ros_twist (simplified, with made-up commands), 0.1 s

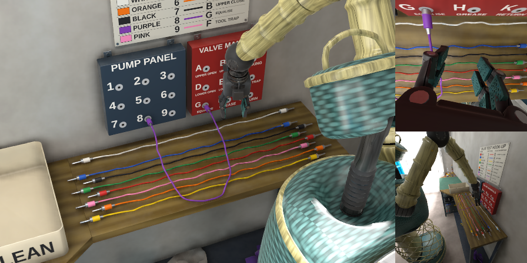R 734 -214 964, 18 -9 -98, -45 -90 0, 56. Base. Camera -369 601 2007, 65 -40 -64, -52 -86 1

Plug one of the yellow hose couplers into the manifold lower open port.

twist: {linear: {x: -0.101, y: -0.096, z: -0.006}, angular: {x: 0.06, y: 0.03, z: -0.66}}
gripper: {position: 0.056}
cmd_vel: {linear: {x: 0.000, y: 0.000}, angular: {z: 0.00}}
